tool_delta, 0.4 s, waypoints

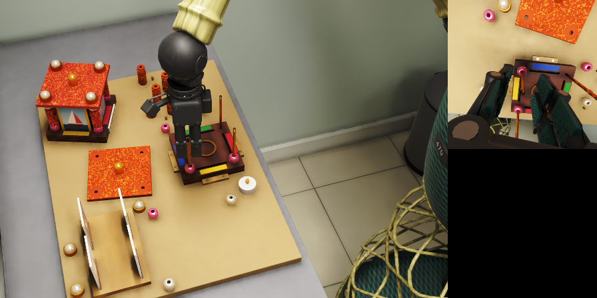R -72 937 818, 0 100 0, -11 0 99, 38. Camera 1077, 0 76 65, 100 0 0

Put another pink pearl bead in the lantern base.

R530458461500499506500
